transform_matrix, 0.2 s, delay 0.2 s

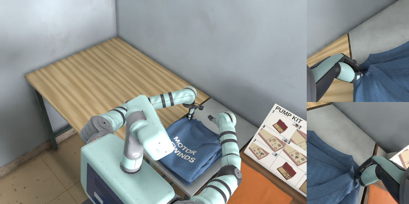R 633 -17 59, -28 9 -96, 93 -20 -29, 1, tips 10 35 103, 14 48 105, 4 49 104. L 633 196 59, -25 -19 -95, -86 -40 31, 0, tips 12 -39 102, 20 -45 104, 4 -48 104. Base. Camera -264 -387 1174, 52 50 -69, 73 -69 5
right matrix: 0.220 0.935 -0.280 0.633 0.975 -0.203 0.089 -0.017 0.027 -0.293 -0.956 0.059; gripper: 0.001; thumb: 0.010 0.035 0.103; index: 0.014 0.048 0.105; middle: 0.004 0.049 0.104
left matrix: 0.436 -0.864 -0.251 0.633 -0.898 -0.399 -0.187 0.196 0.061 0.307 -0.950 0.059; gripper: 0.000; thumb: 0.012 -0.039 0.102; index: 0.020 -0.045 0.104; middle: 0.004 -0.048 0.104
base: 0.000 0.000 0.000

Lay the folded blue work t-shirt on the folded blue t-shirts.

right matrix: 0.205 0.950 -0.233 0.639 0.978 -0.191 0.082 -0.018 0.033 -0.245 -0.969 0.057; gripper: 0.000; thumb: 0.013 0.031 0.103; index: 0.017 0.049 0.105; middle: 0.004 0.051 0.105
left matrix: 0.401 -0.894 -0.197 0.639 -0.913 -0.375 -0.157 0.198 0.067 0.243 -0.968 0.058; thumb: 0.013 -0.032 0.103; index: 0.018 -0.048 0.104; middle: 0.004 -0.050 0.105
